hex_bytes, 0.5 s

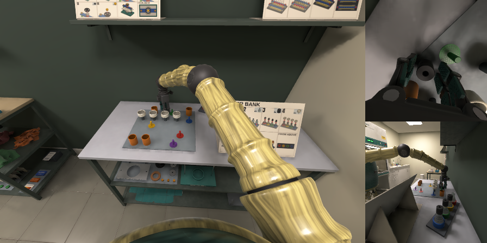R -139 611 871, 0 100 0, 44 0 -90, 54. Base. Head -13 40. Camera 644, 0 64 76, 100 0 0

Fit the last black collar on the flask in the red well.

8017FC7F1800800800C35800800800800800
